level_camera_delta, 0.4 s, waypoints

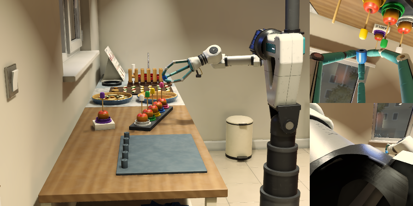R 50 350 2185, -91 40 -10, 2 -20 -98, 25, tips 0 -18 199, 16 10 200, -16 10 199. Base. Camera 1379, 0 22 98, 100 1 0

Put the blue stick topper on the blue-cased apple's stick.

R477508554468510523485t500505499i495494498m504498499 B500500500
